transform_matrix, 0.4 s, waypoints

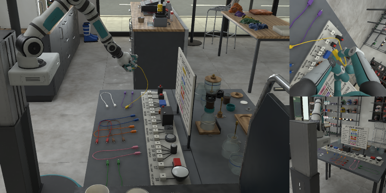R 616 390 252, 58 34 -74, 81 -31 49, 38, tips 0 28 99, 12 -3 142, 16 21 108, -16 21 108, -12 -2 142. Base. Camera 561 -1636 1022, 6 90 -44, 100 -6 2
matrix: 0.058 0.813 0.579 0.616 0.888 -0.308 0.343 0.390 0.457 0.494 -0.740 0.252; gripper: 0.038; thumb: 0.000 0.028 0.099; index: 0.012 -0.003 0.142; middle: 0.016 0.021 0.108; ring: -0.016 0.021 0.108; little: -0.012 -0.002 0.142
base: 0.000 0.000 0.000

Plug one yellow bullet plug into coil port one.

matrix: -0.028 0.670 0.742 0.668 0.958 -0.195 0.212 0.427 0.287 0.717 -0.636 0.182; thumb: 0.000 0.028 0.100; index: 0.001 -0.001 0.135; middle: 0.016 0.022 0.109; ring: -0.016 0.022 0.109; little: 0.000 -0.002 0.136
